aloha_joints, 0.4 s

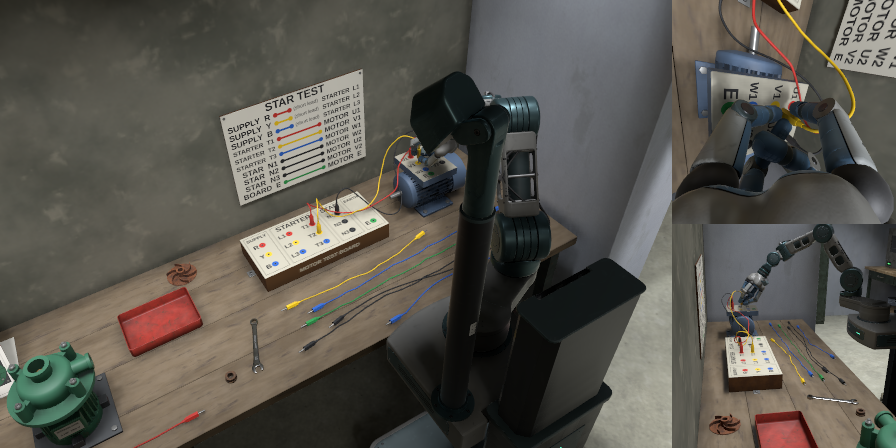R joints 68 -41 28 98 -24 20 18, 655 -275 953, 61 12 -78, 71 -52 47, 0, tips 0 -17 158, 24 0 160, 0 -23 98, 1 0 147. Torso joints 571. Base. Camera -532 624 2006, 67 -32 -67, -49 -87 -7
[1.187, -0.722, 0.497, 1.712, -0.421, 0.343, 0.314, 0.00, 0.000, -0.017, 0.158, 0.024, 0.000, 0.160, 0.000, -0.023, 0.098, 0.001, 0.000, 0.147, 0.571, 0.000, 0.000, 0.000]

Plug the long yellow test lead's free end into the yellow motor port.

[1.179, -0.713, 0.527, 1.699, -0.419, 0.326, 0.305, 0.00, 0.000, -0.016, 0.158, 0.006, 0.000, 0.153, 0.000, -0.024, 0.098, 0.008, 0.000, 0.142, 0.571, 0.000, 0.000, 0.000]
